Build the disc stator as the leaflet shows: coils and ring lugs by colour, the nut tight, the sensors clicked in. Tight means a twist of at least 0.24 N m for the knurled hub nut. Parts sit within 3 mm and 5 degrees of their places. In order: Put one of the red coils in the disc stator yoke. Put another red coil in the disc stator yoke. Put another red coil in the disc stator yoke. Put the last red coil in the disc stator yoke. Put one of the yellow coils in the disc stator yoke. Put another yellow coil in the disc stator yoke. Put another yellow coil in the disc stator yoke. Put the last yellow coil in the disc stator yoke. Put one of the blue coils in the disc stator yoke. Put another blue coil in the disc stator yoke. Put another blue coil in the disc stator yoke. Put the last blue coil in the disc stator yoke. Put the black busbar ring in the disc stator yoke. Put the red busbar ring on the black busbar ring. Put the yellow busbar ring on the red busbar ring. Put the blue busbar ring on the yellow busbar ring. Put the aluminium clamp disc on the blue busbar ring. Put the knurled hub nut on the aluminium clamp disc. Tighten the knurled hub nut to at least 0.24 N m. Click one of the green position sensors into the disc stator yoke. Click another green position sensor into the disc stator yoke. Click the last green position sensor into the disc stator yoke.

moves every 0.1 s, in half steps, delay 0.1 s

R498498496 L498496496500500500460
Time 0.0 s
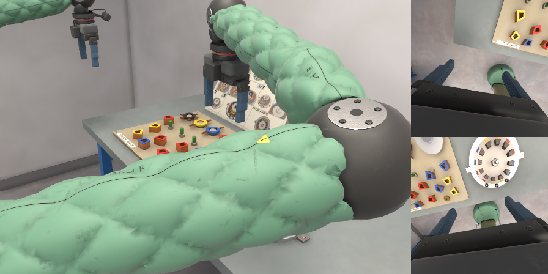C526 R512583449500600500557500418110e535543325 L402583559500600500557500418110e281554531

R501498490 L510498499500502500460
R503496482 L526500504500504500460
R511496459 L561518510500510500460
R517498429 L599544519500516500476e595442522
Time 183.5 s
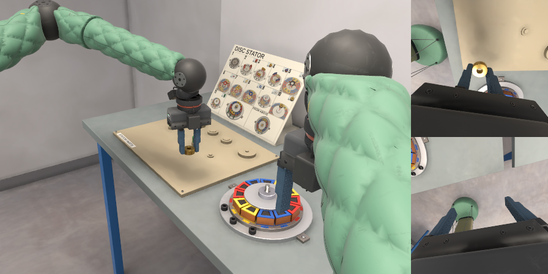C526 R538583345500600500557500418110e512564227 L497623471499600500593501537031e390542528

L607496425500492498500e625508434
L607496425500492498500e621512428
L611496423500490498500e622514420
L609498425500490498500e616518415
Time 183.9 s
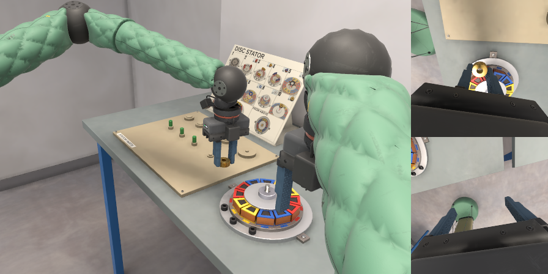C526 R538582345500600500557500418110e512564227 L520623455499600500590501543031e414543514

L601498430500492498500e606522417
L582498443500494498500e585522427
L548504465
L517510489500498496500
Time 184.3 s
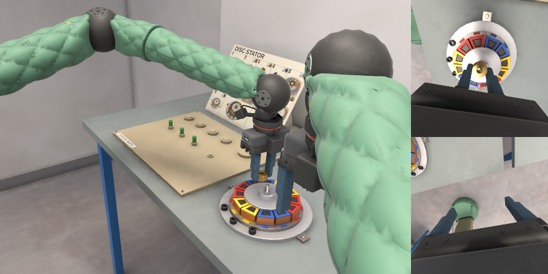C526 R538583345500600500557500418110e512563227 L540623441499600500588501548031e430545500

L500510502
hold
L498498500
hold
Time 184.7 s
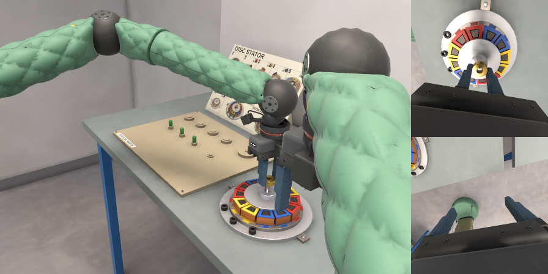C526 R537582345500600500557500418110e512563227 L541625441500600500588500548031e431546500

hold
hold
L496498502
L496502502
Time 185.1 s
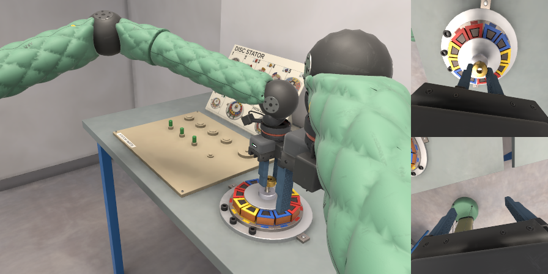C526 R538583345500600500557500418110e512563227 L542625441500600500588500548031e431546500

L496506502
L496508502
L498506500
L498508500
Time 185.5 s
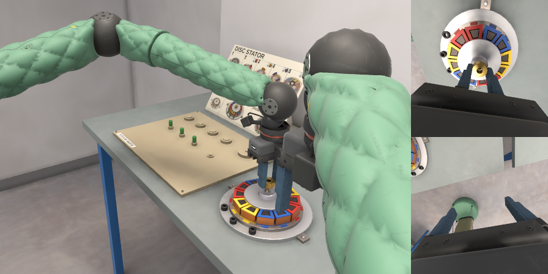C526 R538582345500600500557500418110e512563227 L541627441500600500588500548031e431547500

L498506500
L498508500
L498504500
hold
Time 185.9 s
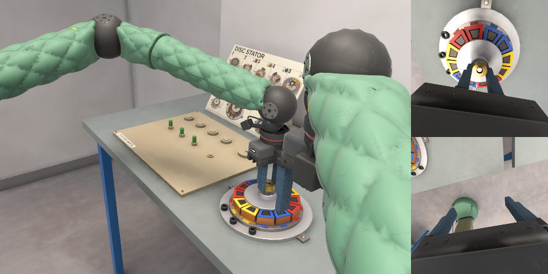C526 R538582345500600500557500418110e512563227 L541629441500600500588500548031e431548500

hold
L498502502500516500500
L498502502500536500500
L498502502500568500500e512526495
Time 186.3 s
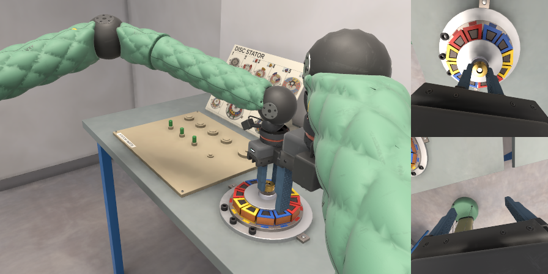C526 R538582345500600500557500418110e512563227 L541629441500600500593500537031e431549501

L500502502500596500500e512528495
L500502502500610500500
L500502502500614500500e510530497
L502502502500614498500
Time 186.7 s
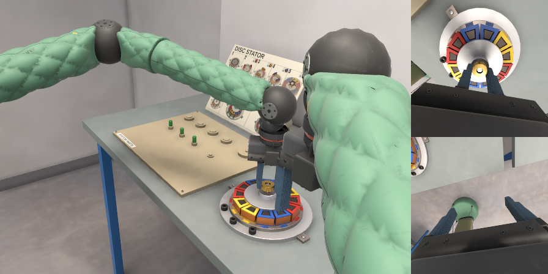C526 R537582345500600500557500418110e512563227 L541629441499600500594501465031e431553502

L502502502500614498500e510530497
L502502502498614498500
L504502502498614498500e512528495
L504502502500614498500
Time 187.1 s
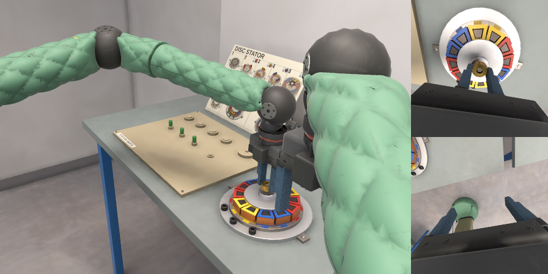C526 R538582345500600500557500418110e512563227 L540629441499600500538500408031e431557503

L504502500500614498500e513526493
L504502500500614498500
L502502498500614498500e508522495
L500502498500614498500
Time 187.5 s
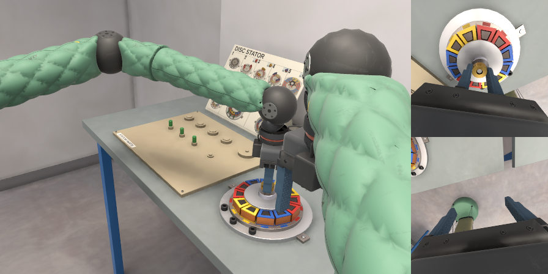C526 R538583345500600500557500418110e512563227 L541629441499600500469500405031e431559503

L500500498498616498500e506522496
L500500498498616498500
L500500498498614498500e508522495
L500500498498614498500
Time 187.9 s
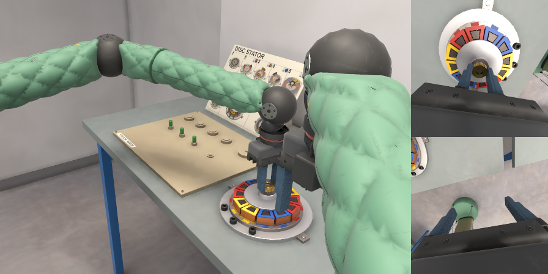C526 R538582345500600500557500418110e512564227 L541629441499600500405500469031e431562504

L500500498500614498500e511520493
L500500500500616500500
L500500498498614500500e513520491
L500500498498614500500
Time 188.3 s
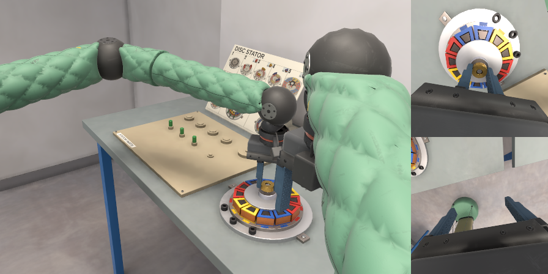C526 R538582345500600500557500418110e512563227 L541629441499600500413499548031e431565504

L502500498498612498500e509516493
L502500498498614498500
L502500498498616498500e509516493
L502500498498612498500
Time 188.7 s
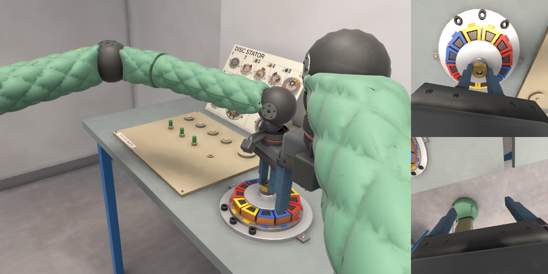C526 R538582345500600500557500418110e512564227 L541629441499600500475499597031e431566504

L502500498498606498500
L502500498498568498500
L502500498498528498500
hold
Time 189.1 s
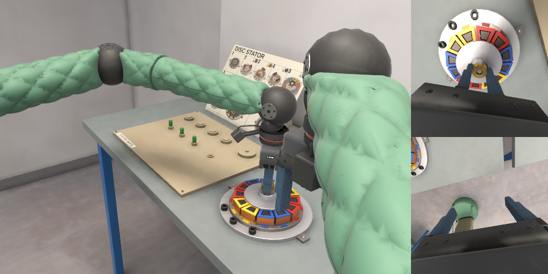C526 R538582345500600500557500418110e512564227 L541629441499600500526500597031e431568504

hold
L498496500500500500500
hold
hold
hold
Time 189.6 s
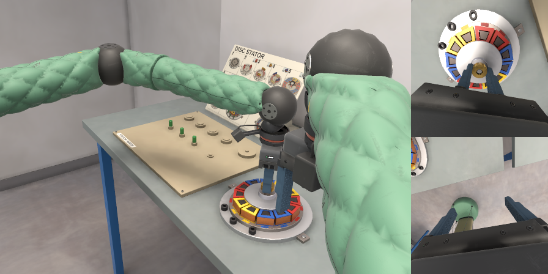C526 R538583345500600500557500418110e512564227 L541629441499600501526500597031e431568504

L496496500
hold
L496496500500500500500
hold
L496496500500500500510
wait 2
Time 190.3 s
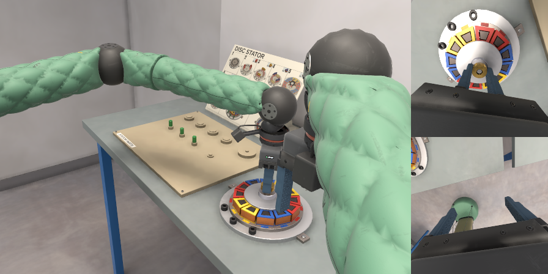C526 R538582345500600500557500418110e512564227 L541629441499600501526500597032e431568505

hold
hold
L500498500498472498500
L502500500498426498500e513508489
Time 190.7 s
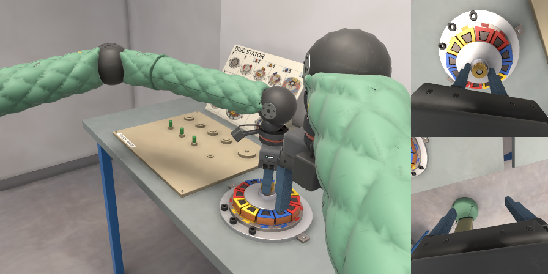C526 R538582345500600500557500418110e512564227 L541629441499600500519500598041e431568505

L500500500500396498500
L498498500500388500500e511498489
L498498500500386500500
L498496500500386500500
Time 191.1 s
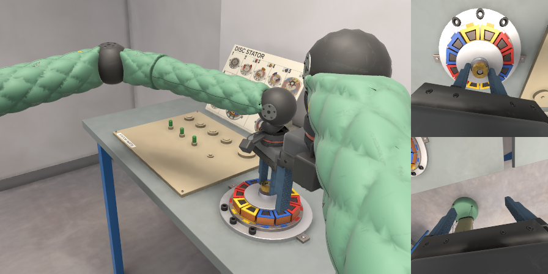C526 R538582345500600500557500418110e512564227 L541630441500600500443500582041e431567504

L498496500500386500500e511498489
L498496502500386500500
L498494500502384500500
L496498500500384500500e509500491
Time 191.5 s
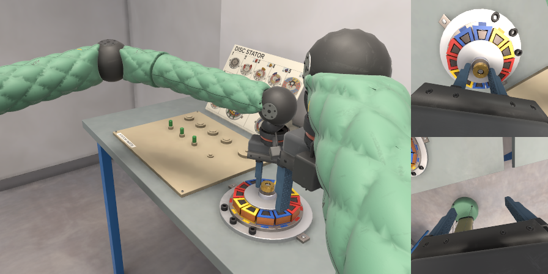C526 R538582345500600500557500418110e512564227 L541630441500600500401500514041e431566504

L496498500500386500500
L496496502500384500500e511496489
L498496500500386500500
L498496500500386500500e513496487
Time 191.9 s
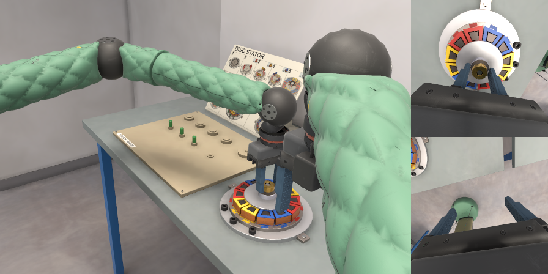C526 R538582345500600500557500418110e512564227 L541630441500600500423500436041e431563504

L496498500500388500500
L496496502500386500500e511494489
L496498502500386500500
L498496500500386500500e513498487
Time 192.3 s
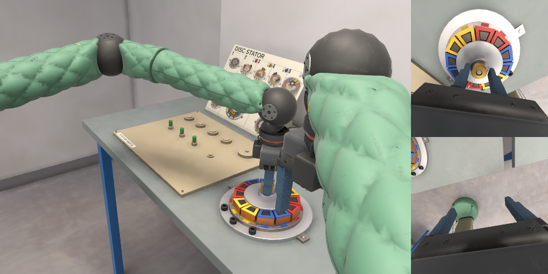C526 R538582345500600500557500418110e512564227 L541630441500600500495500400041e431560503

L498498500500386500500
L498496502500388498500e513494487
L496496502500388498500
L496494500500386500500e511492487
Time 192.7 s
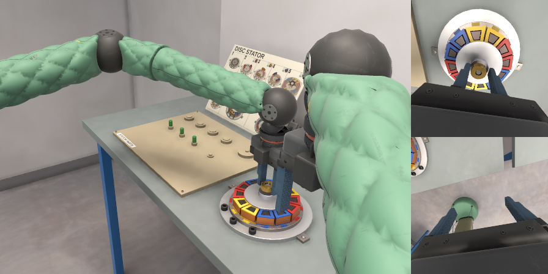C526 R538583345500600500557500418110e512564227 L541630441500600500570500429041e431557503

L496498500500386500500e513492485
L498496500500388500500
L498496500500384500500e509490487
L498498500500384500500
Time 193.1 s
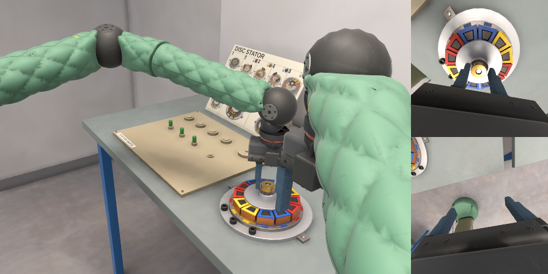C526 R538583345500600500557500418110e512564227 L541630441499600500600501505041e431554502

L498496500500402498500e509488487
L496496500500424498500
L496494500500452500500
L496498500500478500500
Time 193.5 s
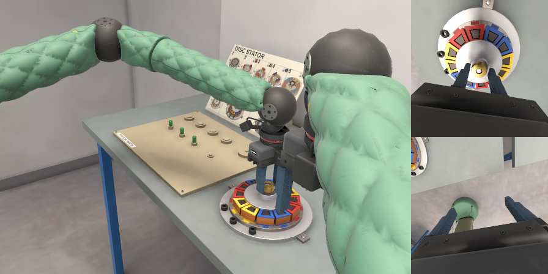C526 R538582345500600500557500418110e512564227 L541630441500600500582500558041e431550501

hold
hold
L498496502500502500460
hold
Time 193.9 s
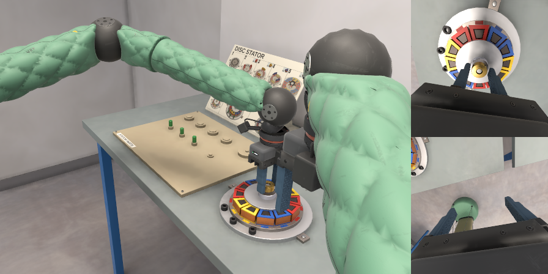C526 R538582345500600500557500418110e512564227 L541630441500600500580500560035e431550501

hold
hold
hold
L498496502500528500500
L498496502500570500500e510522495
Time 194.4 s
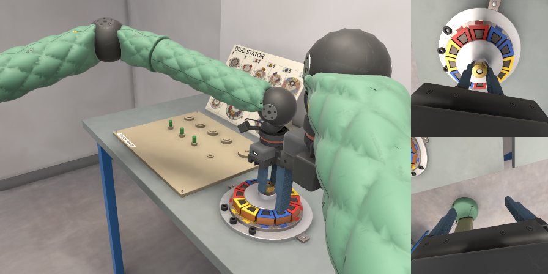C526 R538582345500600500557500418110e512564227 L541630441500600500582500558031e431551501

L498496502500600500500
L500496502500610500500e510530497
L500496502500614500500
L500496502500612500500e510526495
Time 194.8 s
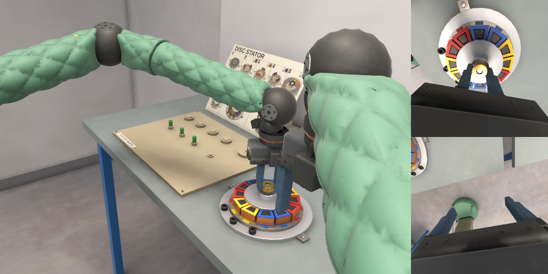C526 R538582345500600500557500418110e512564227 L541630441500600500600500491031e431555502

L502496502498610500500
L502496502500614500500e508522495
L502496502500612498500
L502496502500610498500e510524495
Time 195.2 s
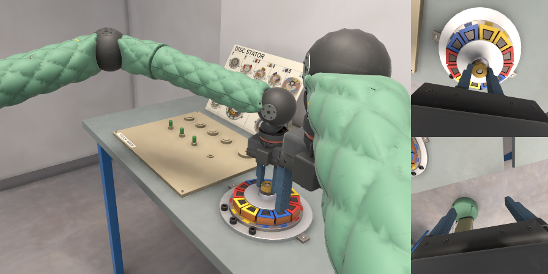C526 R538582345500600500557500418110e512564227 L541630441499600500562501422031e431558503

L502496500500610498500
L504496500498612498500e511520493
L504496500498614498500
L502496500500612498500
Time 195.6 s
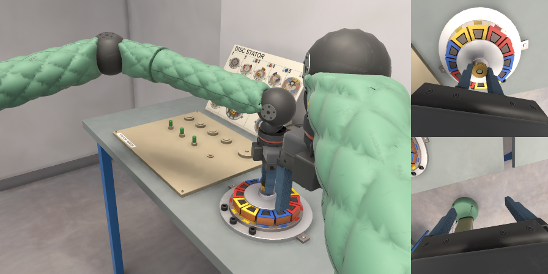C526 R538583345500600500557500418110e512564227 L541630441499600500487500401031e431561503

L502496500500614498500e511520493
L502496498498614498500
L502496498498610498500e513518491
L500496498498612498500
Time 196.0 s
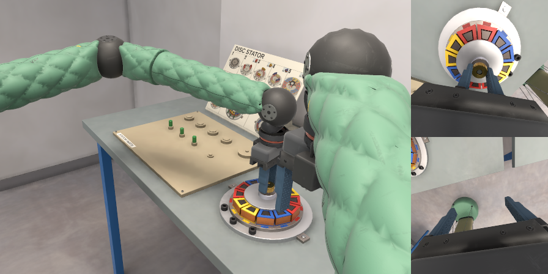C526 R538582345500600500557500418110e512564227 L541630441499600500419500441031e431564504

L500496498498612498500e511520493
L500496498498610500500
L500496498498610500500e509518493
L500496498498610500500
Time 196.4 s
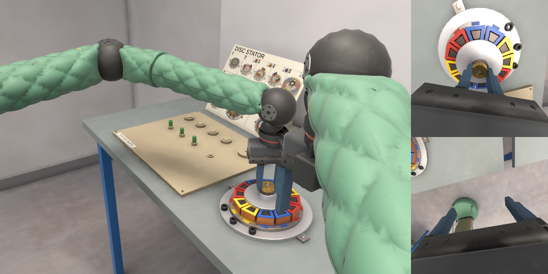C526 R538582345500600500557500418110e512564227 L541630441499600501401499517031e431566504

L500496498498612498500e513518491
L500496498498612500500
L500496498498614500500e511516491
L500496498498612498500
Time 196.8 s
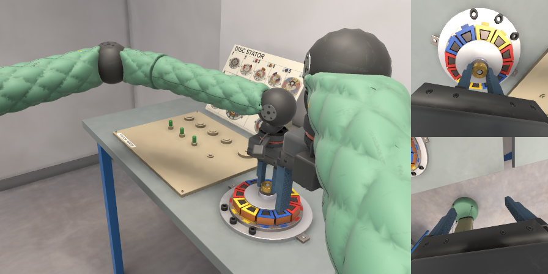C526 R538582345500600500557500418110e512564227 L541630441499600500444499583031e431568504

L500496498498612498500e511510491
L500496498498614498500
L500496498498584498500
L500496498498542498500
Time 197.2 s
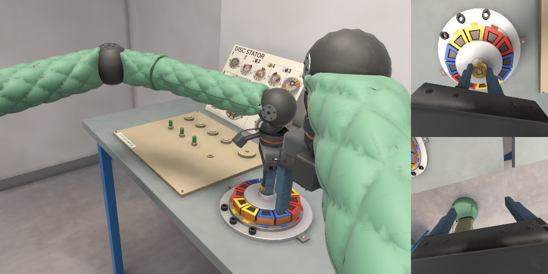C526 R538582345500600500557500418110e512564227 L541630441500600500519500598031e431569505

hold
hold
L496496500500500500500
hold
hold
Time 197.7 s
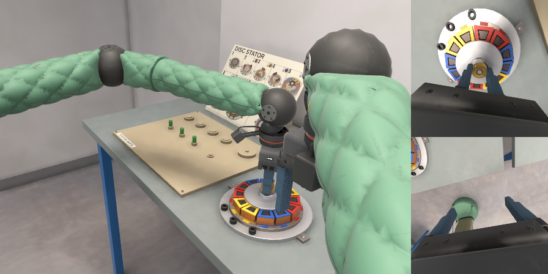C526 R538583345500600500557500418110e512564227 L541630441500600501528500596031e431569505

hold
hold
L498496500500500500510
hold
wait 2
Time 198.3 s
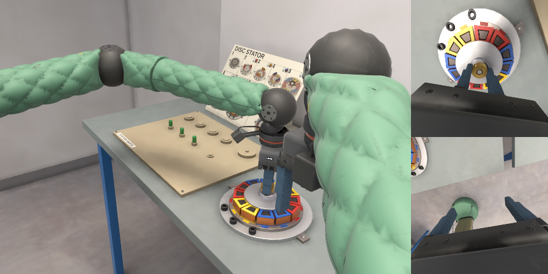C526 R538582345500600500557500418110e512564227 L541630441500600501528500596041e431569505

L498498500498480500500
L498498500498436498500
L498496500500400498500e509500491
L498496500500388500500
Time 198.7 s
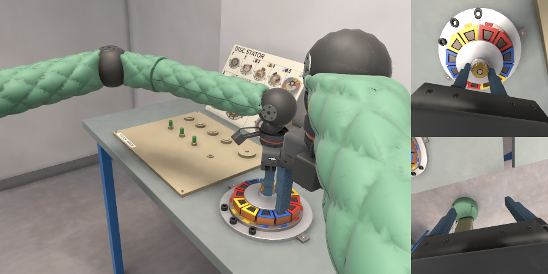C526 R538583345500600500557500418110e512564227 L541630441500600500499500600041e431569505

L498494500500386500500e511498489
L498496500500386500500
L498496500500386500500e511496489
L498498500500384500500
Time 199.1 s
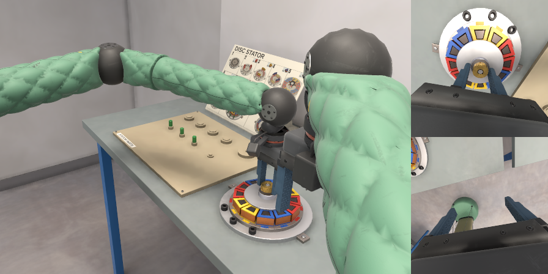C526 R538582345500600500557500418110e512564227 L541630441500600500425500567041e431567504

L498496502500384500500
L496498502500386500500e509500491
L496496502500384500500
L498494500500384500500e511498489
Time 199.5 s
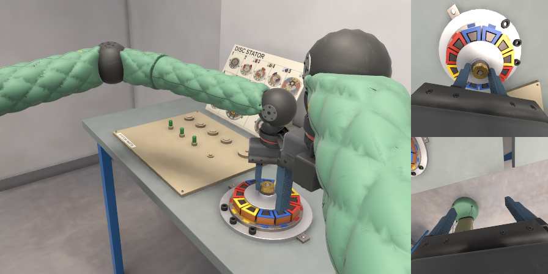C526 R538583345500600500557500418110e512564227 L541630441500600500401500489041e431565504

L496498500500386500500
L496498500500388500500e511496489
L496498500500386500500
L498494500500386500500e513498487
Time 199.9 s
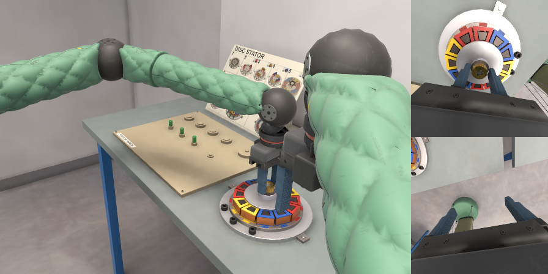C526 R538582345500600500557500418110e512564227 L541630441500600500442500419041e431563504

L498496502500386500500
L498496502500386500500e513494487
L498498500500386500500
L498496500500384498500e509490489
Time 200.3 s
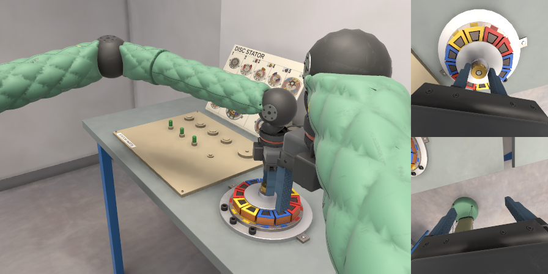C526 R538582345500600500557500418110e512564227 L541630441500600500510500400041e431562504

L496498500500388500500
L496494502500386500500
L496496500500386500500e509492489
L498496500500386498500
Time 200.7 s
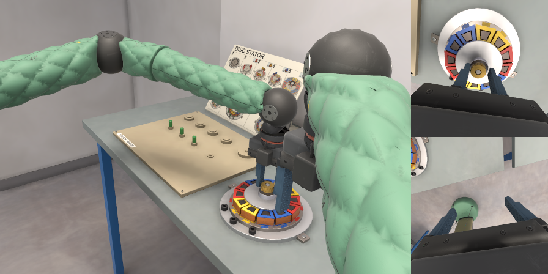C526 R538582345500600500557500418110e512564227 L541630441499600500586500449041e431558503

L498496500500384498500
L496498500500386500500e511494487
L496496502500396500500
L498496500500416500500
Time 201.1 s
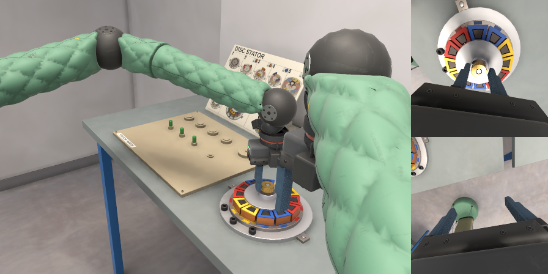C526 R538583345500600500557500418110e512564227 L541630441500600500596500529041e431554502

L498498500500446500500
L498498500500476500500
hold
L496496500
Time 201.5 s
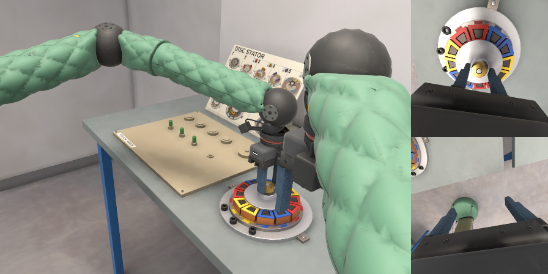C526 R538582345500600500557500418110e512564227 L541630441499600500581500559041e431554502

hold
hold
L498498502500500498460
Le511506491
hold
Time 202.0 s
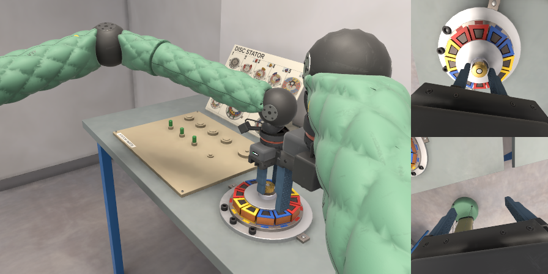C526 R538582345500600500557500418110e512564227 L541630441500600500581500559031e431553502

L498496502500500500500
L498496502500504500500
L498496502500540500500
L498496502500582500500e510524495
